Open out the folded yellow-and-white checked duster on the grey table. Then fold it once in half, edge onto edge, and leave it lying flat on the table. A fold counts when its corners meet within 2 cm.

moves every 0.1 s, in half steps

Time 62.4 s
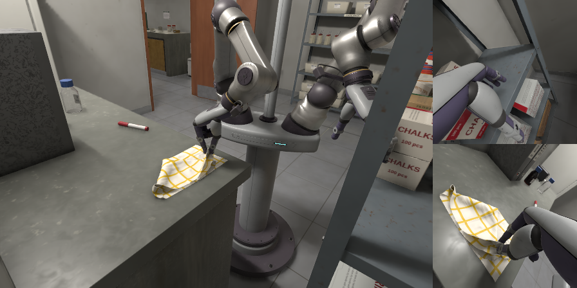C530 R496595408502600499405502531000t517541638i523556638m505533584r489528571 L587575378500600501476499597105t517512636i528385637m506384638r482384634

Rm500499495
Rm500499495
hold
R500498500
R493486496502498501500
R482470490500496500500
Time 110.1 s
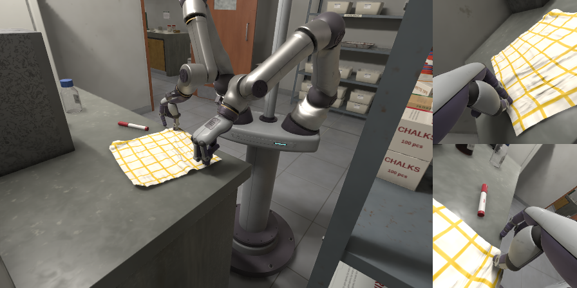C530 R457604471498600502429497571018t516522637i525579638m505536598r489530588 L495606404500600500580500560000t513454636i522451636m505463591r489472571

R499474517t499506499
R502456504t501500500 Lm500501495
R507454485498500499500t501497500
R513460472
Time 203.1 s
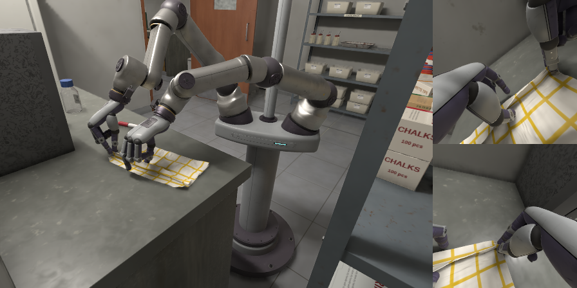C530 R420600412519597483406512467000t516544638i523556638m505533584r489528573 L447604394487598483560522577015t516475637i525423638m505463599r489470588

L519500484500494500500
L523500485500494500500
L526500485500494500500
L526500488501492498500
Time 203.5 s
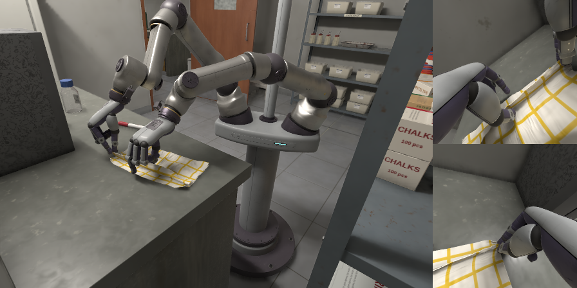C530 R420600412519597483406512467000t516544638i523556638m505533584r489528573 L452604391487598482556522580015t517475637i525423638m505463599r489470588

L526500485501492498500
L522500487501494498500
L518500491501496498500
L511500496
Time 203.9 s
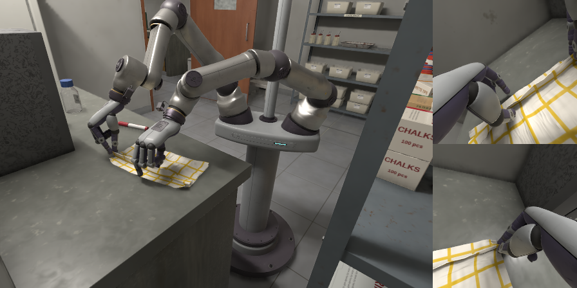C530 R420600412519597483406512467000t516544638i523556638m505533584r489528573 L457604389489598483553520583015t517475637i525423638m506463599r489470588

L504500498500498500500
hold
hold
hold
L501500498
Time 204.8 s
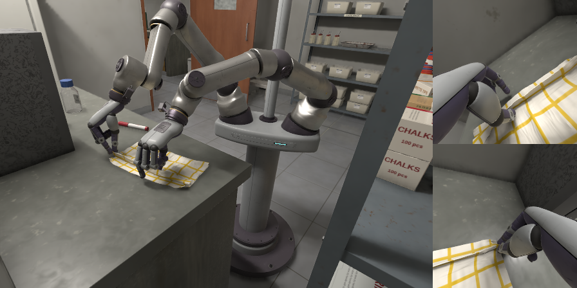C530 R420600412519597483406512467000t516544638i523556638m506533584r489528573 L459604386489598483551520583015t517475637i525423638m506463599r489470588

L524498481500496500500
L528500482500494500500
L528502485501492498500
L530500486501494498500
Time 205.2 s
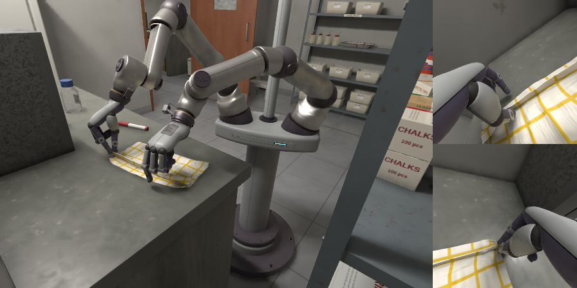C530 R420600412519597483406512467000t516544638i523556638m506533584r489528573 L465604382491598483547520586015t517475637i525423638m505463599r489470588

L531498485501494498500
L530500486503494500500
L529502488503494500500
L526500488501496498500
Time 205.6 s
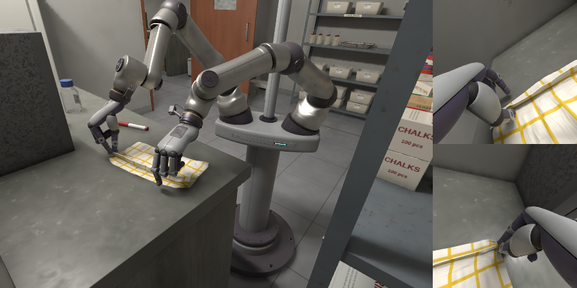C530 R420600412519597483406512467000t516544638i523556638m505533584r489528573 L472604379491598484544519588015t517475637i525423638m506463599r489470588

L526500488503496497500
L529500488504496498500
L526500488503496500500
L521500491501496498500
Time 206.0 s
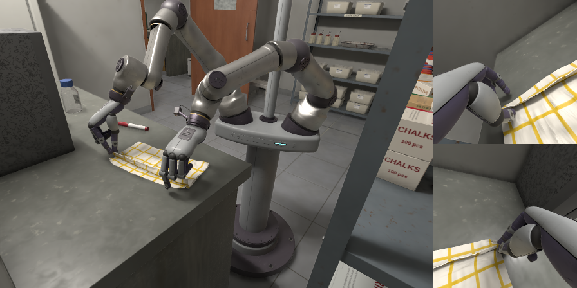C530 R420600412519597483406512467000t516544638i523556638m506533584r489528573 L478604377493599485541516590015t517475637i525423638m506463599r489470588

L516500493501496498500
L509500495
hold
hold
L498500493
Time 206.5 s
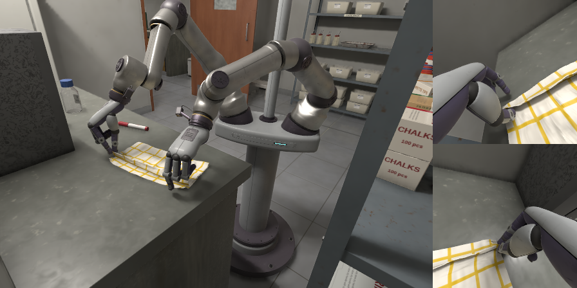C530 R420600412519597483406512467000t516544638i523556638m506533584r489528573 L479604376494599486540516590015t517475637i525423638m505463599r489470588

L496500486
L494500476499500502500
L492498472
L494486476497500500500
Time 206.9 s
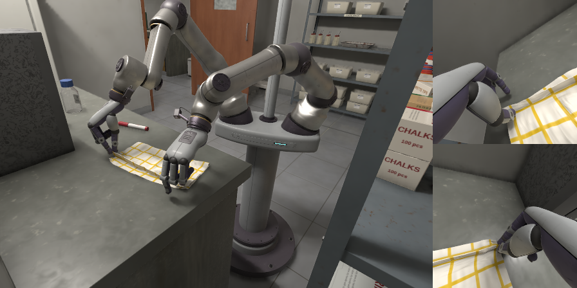C530 R420600412519597483406512467000t516544638i523556638m506533584r489528573 L478604372493599485540516590015t517475637i525423638m505463599r489470588

L493472486
L486464504499504502500
L478466523499506502500
L461474546497510500500
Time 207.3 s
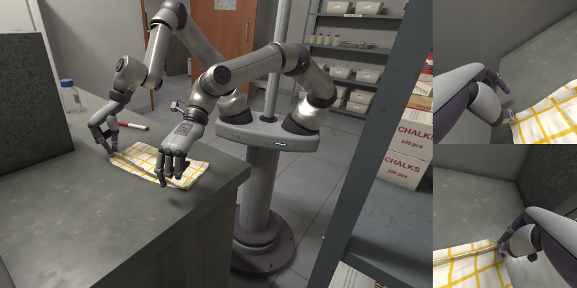C530 R420600412519597483406512467000t516544638i523556638m506533584r489528573 L475597372492598484542518589015t517475637i525423638m505463599r489470588

L447488560496514502500
L442496563496516502500
L439498563496516502500
L434502560497516503500
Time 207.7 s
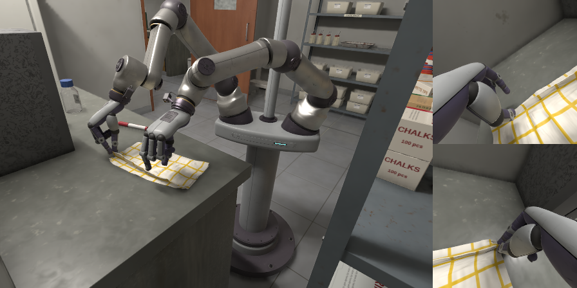C530 R420600412519597483406512467000t516544638i523556638m506533584r489528573 L463595385489598482552521583015t517475637i525423638m505463599r489470588

L434508554499516502500
L443508543499514502500
L456506531499510502500
L475504518
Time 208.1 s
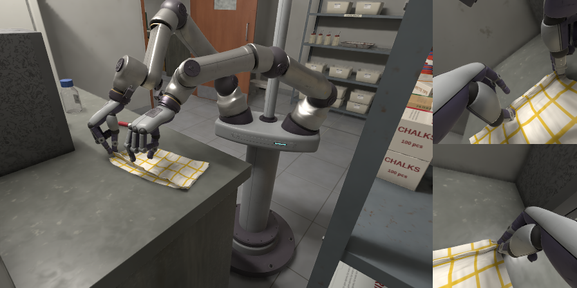C530 R420600412519597483406512467000t516544638i523556638m506533584r489528573 L450596395487598482560522577015t517475637i525423638m505463599r489470588

hold
hold
hold
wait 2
L500508500
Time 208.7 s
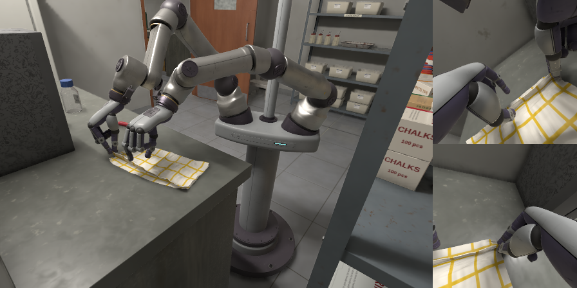C530 R420600412519597483406512467000t516544638i523556638m506533584r489528573 L449597396486597482560522577015t517475637i525423638m505463599r489470588

L500518500
L500528500
L500530497
L498522490499502502500
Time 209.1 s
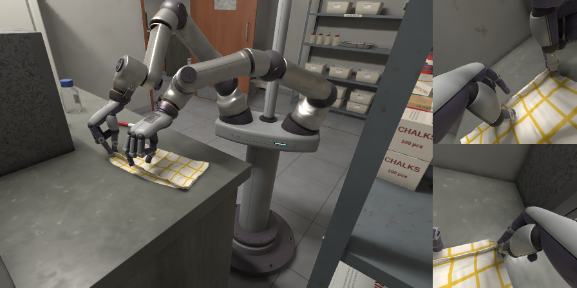C530 R420600412519597483406512467000t516544638i523556638m506533584r489528573 L449602396486597482560522577015t517475637i525423638m505463599r489470588

L493512484496502505500
L491504477493500505500
L491502474493500505500
L493500474493498505500
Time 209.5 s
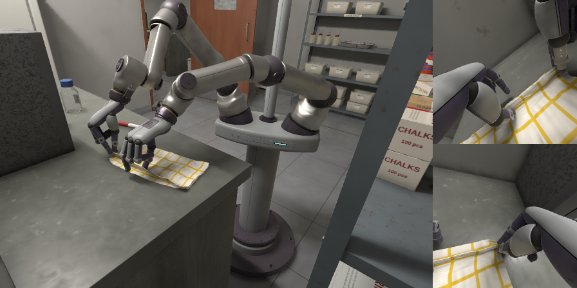C530 R420600412519597483406512467000t516544638i523556638m506533584r489528573 L447603391483596479560527575015t517475637i525423638m505463599r489470588

L498500475495498503500
L511498478499496502500
L522500480501494498500
L527500483503492497500
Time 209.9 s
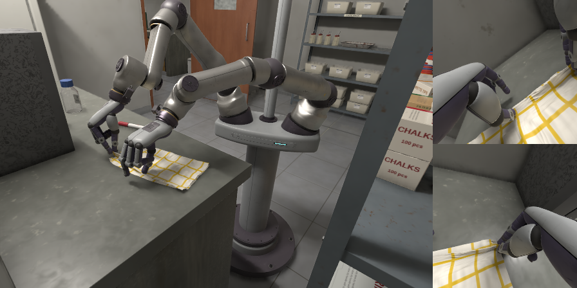C530 R420600412519597483406512467000t516544638i523556638m506533584r489528573 L449603386483596477557529577015t517475637i525423638m506463599r489470588

L528500485505492497500
L530500483505492497500
L530502483504492498500
L531500485504492498500
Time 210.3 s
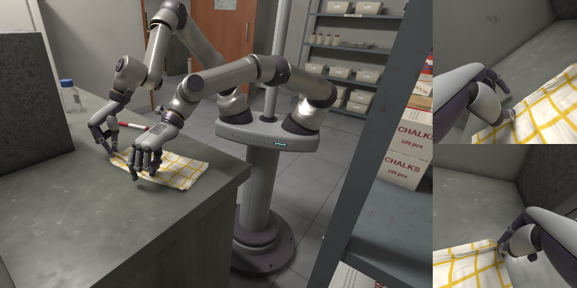C530 R420600412519597483406512467000t516544638i523556638m505533584r489528573 L456603382486597479553525581015t517475637i525423638m506463599r489470588

L531500485503492497500
L530500483503492497500
L530500483504492498500
L531500485504492498500
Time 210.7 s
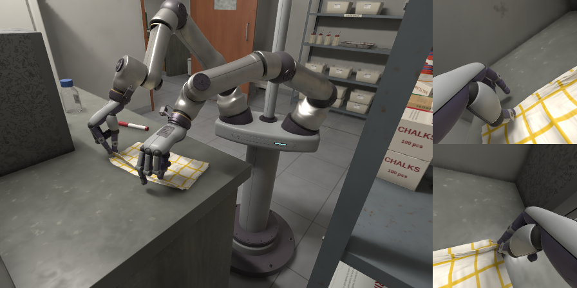C530 R420600412519597483406512467000t516544638i523556638m505533584r489528573 L463603379489597481548522585015t517475637i525423638m506463599r489470588

L531500485501494498500
L530500486501494498500
L530502486503494497500
L530500483504494498500
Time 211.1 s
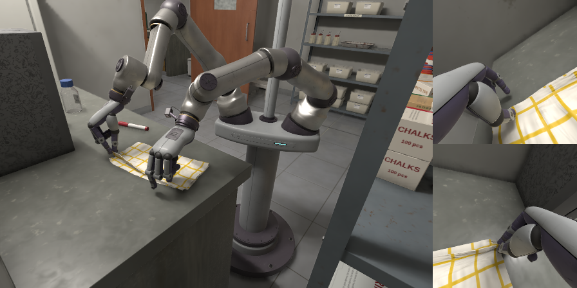C530 R420600412519597483406512467000t516544638i523556638m506533584r489528573 L469604376491598482544520587015t517475637i525423638m506463599r489470588

L531500482
L531500485501496498500
L530500486501496498500
L524500487504496498500
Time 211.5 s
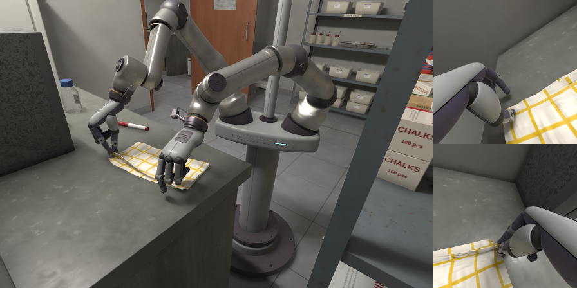C530 R420600412519597483406512467000t516544638i523556638m505533584r489528573 L476604372492598483542519589015t517475637i525423638m505463599r489470588

L520500488
L509500495
hold
hold
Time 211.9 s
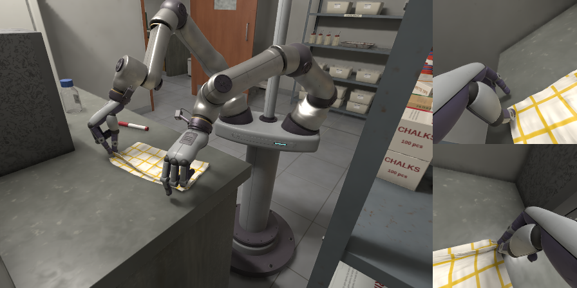C530 R420600412519597483406512467000t516544638i523556638m506533584r489528573 L479604371493599484541517590015t517475637i525423638m506463599r489470588

hold
hold
R500504497503500500500t501513496i499489496m500499500r500500501 L500502500
R500510494506500500500t502519493i499483493 L500504500
R498512490507498501500t502525491i498478490m500499498r500500499
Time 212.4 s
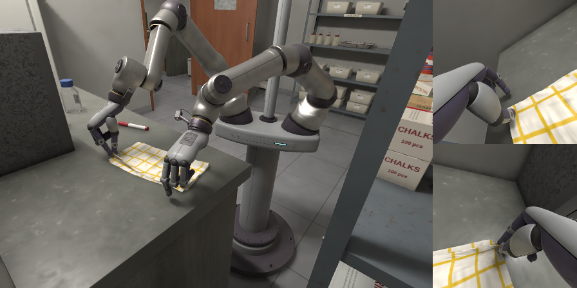C530 R420601412519597485406513467000t516544638i523556638m505533585r489528574 L479604371493599484541517590015t516475637i525423638m505463599r489470588

R496514492507500501500t502525490m500499496r500500498
R496510489m500499495r500500497
R496506486
R495504488m500499495
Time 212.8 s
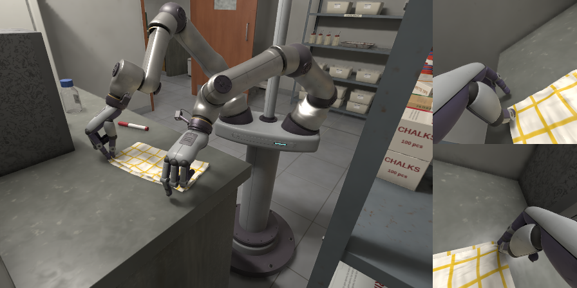C530 R419603409519597488406514468000t515546637i523556638m506533583r489528571 L479604371493599485541517590015t516475637i525423638m505463599r489470588

R496502492t503523491m500499496
R497502495500500503500t503515494i499486493m500499500r500500504
R497500495499500507500t502500498i500503499m500501504r500501510 Lt500500501
R494500495498500506500t501490499i501513501m500501508r500501510
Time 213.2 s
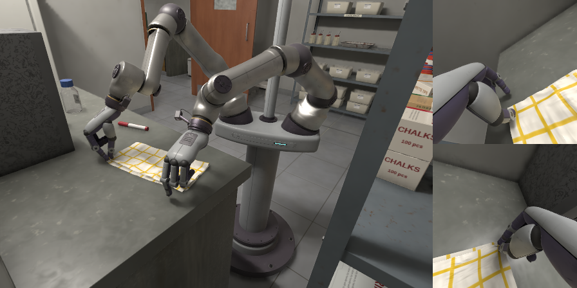C530 R418603408516598487406511468000t516545637i523558638m506533584r489529577 L479604371493599485541517590014t516474637i525423638m505463599r489470588

R492500494498502506500t501488500i501512500r500502510
R492502494498502506500t500487500i501510499r500502509 L500502500t500501500
R490500494t499494500i500503499m500501504
R488500493499500502500t500499500m500503508
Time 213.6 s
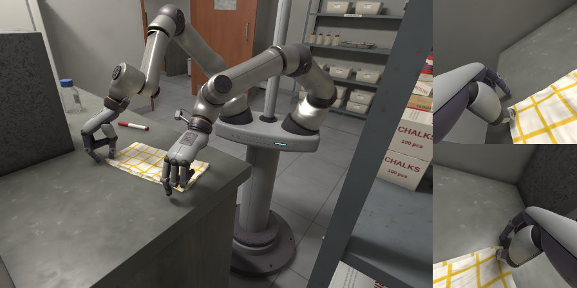C530 R416604406513598486405508468002t517533636i524569638m506534592r489531588 L479604371493599485541517590014t516474637i525423638m506463599r489470588

R491500489499500504500i500499500
R488500487
R484500481499500504500
R483498480499502504500
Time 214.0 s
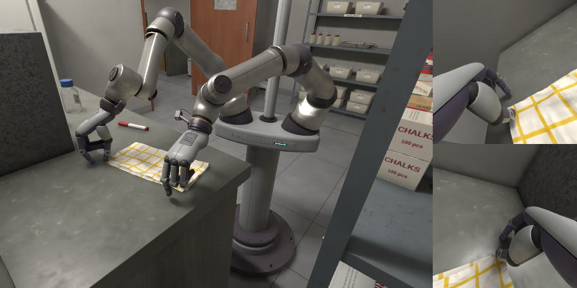C530 R413604403510598485405504468002t517534637i524569638m506537598r489531588 L479604371493599485541517590014t516474637i525423638m505463599r489470588

R484492484497502503500t499496500i500504500
R488476487t500491500i501508500 Lt500502500
R492464491
R497462495t500495500
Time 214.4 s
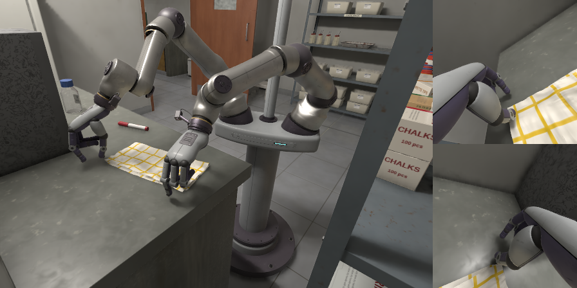C530 R411598401509598484405503469013t517526637i525576638m505537598r489531588 L479604371493599485541517590015t516475637i525423638m506463599r489470588

R497470497
R497482500502500501500
hold
hold
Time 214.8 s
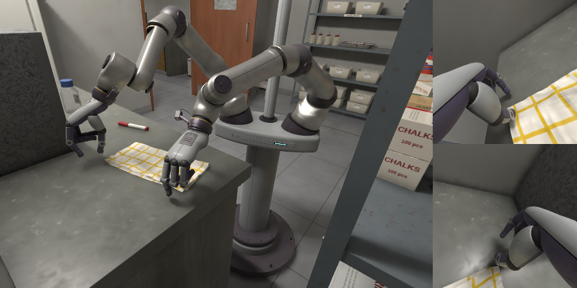C530 R410595401508598485405503469015t517525637i525576638m506537598r489531588 L479604371493599485541517590015t516475637i525423638m506463599r489470588

hold
R505490504t500494500i501506500 L500492500
R512474510502500504500t500497500i500504500 L500480500t500504500i500498500
R522456521503500505500t500492500i501508500 L502462501t500508500i500493500
R528448532506498505500t500491500i501508500 L509454505t500501500i500498500
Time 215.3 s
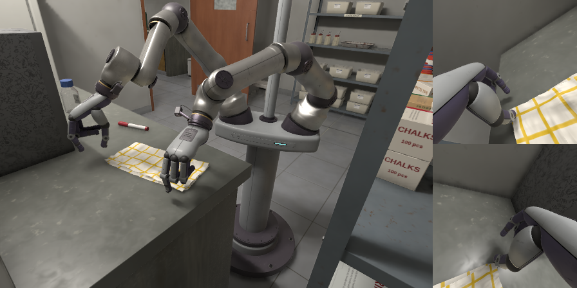C530 R413589403506599486405501469021t516521637i525582638m505537598r489531588 L479600371493599485541517590020t516478637i525421638m506463599r489470588

R534452547507494504500 L526452516504500498500t500504500i500494500
R537462555509490505500 L545452527505502497500t500507500i501492500
R539466562509490505500 L557452538508504496500i501492500
R541470563510488503500 L563454540509504495500t500505500
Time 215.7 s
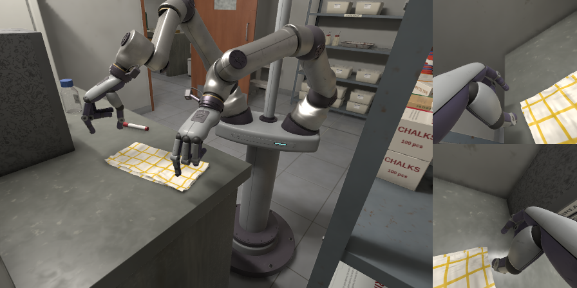C530 R421580415502600492407499463032t516513637i526588638m506537598r489531588 L488589376494599488542513590031t516485637i526412638m506463599r489470588

R540472565512488502500 L566458545509506495500
R538474561510488503500 L567462548509508495500
R531480547509492502500 L568466552508508496500
R520488530504494501500 L566470555508510496500
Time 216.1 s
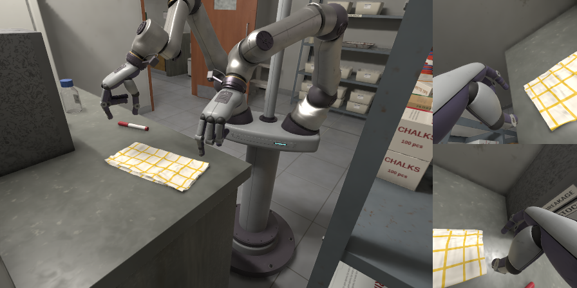C530 R429575428500600499410500456033t516513637i526588638m506537598r489531588 L502581387497600494547507588033t516487637i526411638m506463599r489470588

R510494513503496500500 L566470555507510495500
L563470553507510495500
L549478541507508495500
R500500500 L535486530505506497500
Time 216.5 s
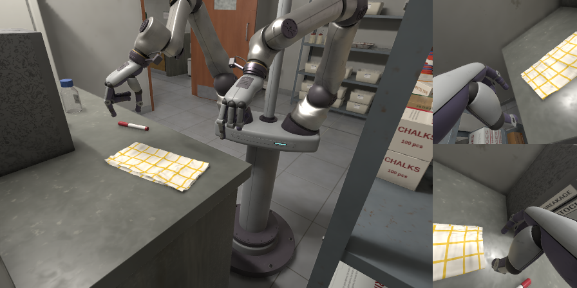C530 R430574429500600500411500454033t516513637i526588638m506537598r489531588 L515575399499600498553502585033t516487637i526411638m506463599r489470588

L518494515
hold
hold
L500498500
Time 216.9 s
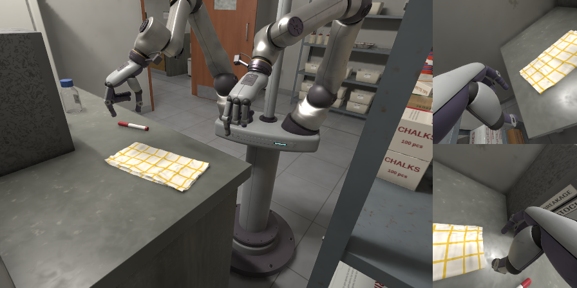C530 R430574429500600500411500454033t516513637i526588638m506537598r489531588 L518574401500600500555500584033t516487637i526411638m506463599r489470588

hold
hold
hold
hold
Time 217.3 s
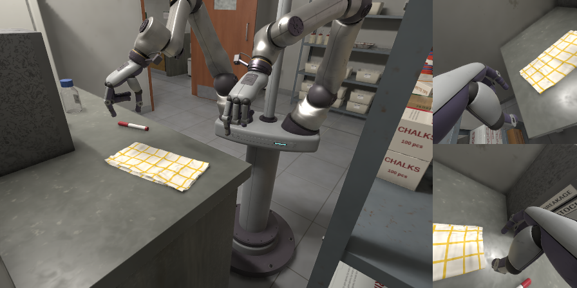C530 R430574429500600500411500454033t516513637i526588638m506537598r489531588 L518574401500600500555500584033t516487637i526411638m505463599r489470588

hold
hold
hold
hold
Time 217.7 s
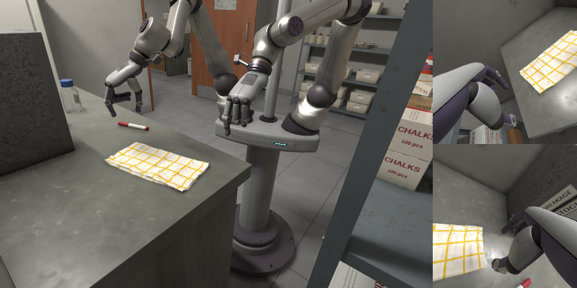C530 R430574429500600500411500454033t516513637i526588638m505537598r489531588 L518574401500600500555500584033t516487637i526411638m505463599r489470588

done
